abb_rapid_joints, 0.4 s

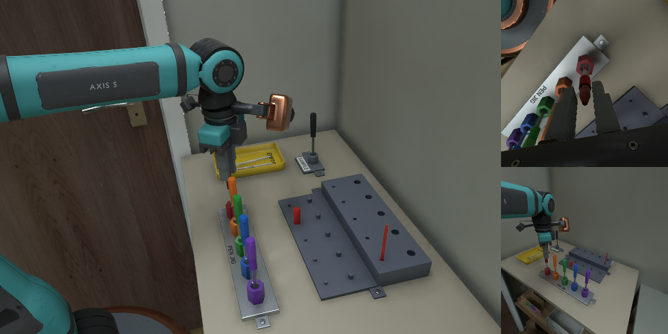R joints -17 -21 119 0 82 52, 423 115 134, -1 0 -100, 57 82 0, 19. Camera 363 -569 597, 13 82 -56, 97 -21 -8
MoveAbsJ [-17.4,-20.9,119.0,0.3,82.0,52.4], vmax, fine, tool0;
g_MoveTo 18.7;

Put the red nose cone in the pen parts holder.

MoveAbsJ [-17.6,-20.9,119.1,0.1,81.8,114.9], vmax, fine, tool0;
